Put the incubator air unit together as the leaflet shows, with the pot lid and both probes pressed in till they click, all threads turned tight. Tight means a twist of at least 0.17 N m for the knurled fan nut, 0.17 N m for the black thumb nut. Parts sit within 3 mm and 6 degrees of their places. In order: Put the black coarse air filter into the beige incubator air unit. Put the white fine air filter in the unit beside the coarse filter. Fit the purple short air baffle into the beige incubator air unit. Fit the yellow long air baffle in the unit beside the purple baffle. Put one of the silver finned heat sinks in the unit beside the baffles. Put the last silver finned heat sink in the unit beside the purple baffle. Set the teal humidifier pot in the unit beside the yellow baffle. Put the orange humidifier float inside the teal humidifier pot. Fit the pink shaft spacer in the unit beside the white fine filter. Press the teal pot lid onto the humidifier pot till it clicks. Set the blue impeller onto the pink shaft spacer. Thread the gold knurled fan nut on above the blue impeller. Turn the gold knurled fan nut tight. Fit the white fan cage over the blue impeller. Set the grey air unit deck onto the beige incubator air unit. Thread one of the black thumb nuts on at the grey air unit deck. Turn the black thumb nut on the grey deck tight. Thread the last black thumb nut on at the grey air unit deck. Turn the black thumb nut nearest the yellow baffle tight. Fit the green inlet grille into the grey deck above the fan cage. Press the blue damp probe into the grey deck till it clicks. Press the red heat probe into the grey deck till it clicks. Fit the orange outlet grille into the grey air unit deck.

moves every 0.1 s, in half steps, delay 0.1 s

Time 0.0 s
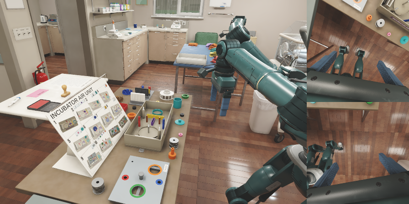C527 R625578554501600501497499600110e598534484 L565589417500600500497500600110e587552347

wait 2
R502500501
R506502502501502498500
R509504505503504497500e492512506
R513506506501504496500e488518511
R518506507502504494500e487520513
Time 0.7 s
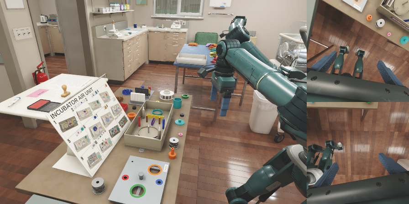C527 R626578554502600502499498600110e597536485 L565589417500600500497500600110e587552347

R522506508505506494500e486522514
R525506510506508492500e483528517
R529504511506508489500e483532520
R534504512507508488500e482536522
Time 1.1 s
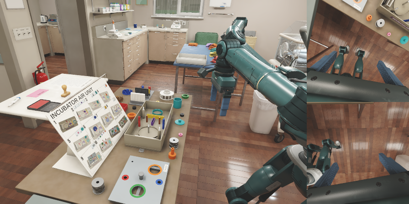C527 R631579556507600505503495600110e593541488 L565589417499600500497500600110e587552347

R537502512510508488500e481540523
R539498512511510486500e480546527
R542494512513510485500e481552529
R545488511514510483500e484556531
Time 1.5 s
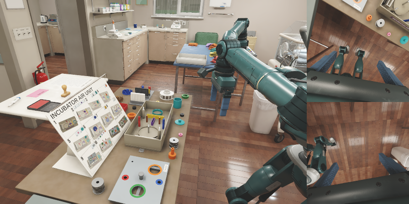C527 R639579558517598511509487599110e589550494 L565589417499600500497500600110e587552347

R549482510515508479500e486560533
R548476508518508476500e487564531
R546468507522508474500e490570534
R543460504523506472500e496570536
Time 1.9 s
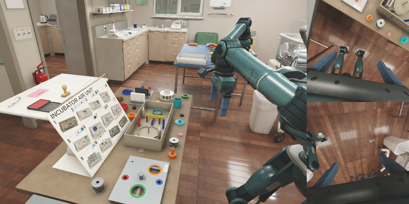C527 R649574560533592521512473596110e587564501 L565589417500600500497500600110e587552347

R541450500524506468500e501574537
R535442498525504464500e508576540
R528432495528502460500e514582543
R516424490529500456500e520578542
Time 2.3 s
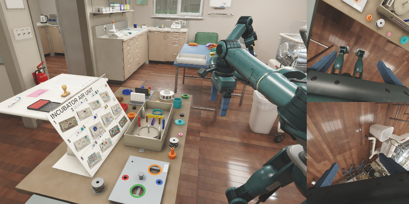C527 R657563560555576535506454589110e589579509 L565589417500600500497500600110e587552347

R504418485528496453500e525576539
R488414480528494448500e534574541
R472412474529494443500e542572543
R455412470528492438500e551570545
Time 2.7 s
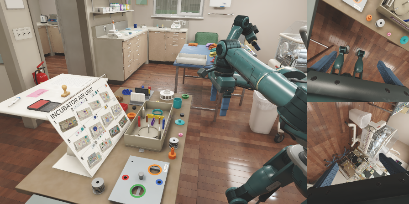C527 R656545556575543550483438577110e595595518 L565588417499600500497500600110e587552347

R436416465525490435500e557562544
R417424460523488431500e561554540
R398436454524488427500e565550538
R377452450523488423500e569542539
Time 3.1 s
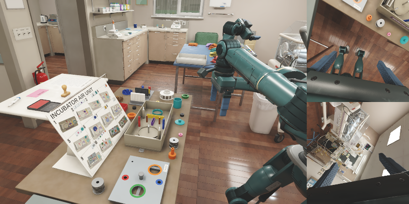C527 R640528548580493560448442563110e608607526 L565588417499600500497500600110e587552347

R361470445520492416500e573530540
R346490435523498410500e577520538
R326512421532504402500e582508539
R305538400550508396500e582494539
